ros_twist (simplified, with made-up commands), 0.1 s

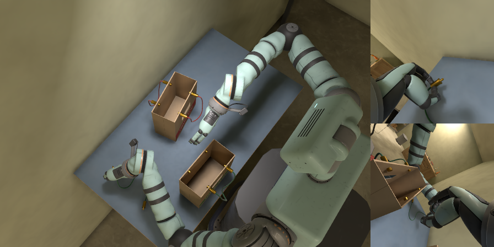R 389 46 217, 24 34 -91, -13 94 31, 32, tips 13 17 105, 18 62 106, 3 62 105. L 577 284 41, 25 -6 -97, -45 -89 -6, 1, tips 15 -28 89, 15 -48 91, 5 -37 54. Base. Camera 172 406 1310, 23 -31 -92, -80 -60 0

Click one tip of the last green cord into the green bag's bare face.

right_twist: {linear: {x: -0.110, y: 0.182, z: 0.000}, angular: {x: -0.17, y: -0.12, z: 0.00}}
right_gripper: {position: 0.032}
right_thumb: {thumb_x: 0.000, thumb_y: 0.000, thumb_z: 0.000}
right_index: {index_x: 0.000, index_y: 0.000, index_z: 0.000}
right_middle: {middle_x: 0.000, middle_y: 0.000, middle_z: 0.000}
left_twist: {linear: {x: -0.033, y: -0.025, z: 0.037}, angular: {x: 0.12, y: -0.05, z: -0.70}}
left_gripper: {position: 0.000}
left_thumb: {thumb_x: 0.000, thumb_y: -0.020, thumb_z: -0.010}
left_index: {index_x: 0.000, index_y: 0.020, index_z: -0.010}
left_middle: {middle_x: 0.000, middle_y: 0.000, middle_z: 0.000}
cmd_vel: {linear: {x: 0.000, y: 0.000}, angular: {z: 0.00}}
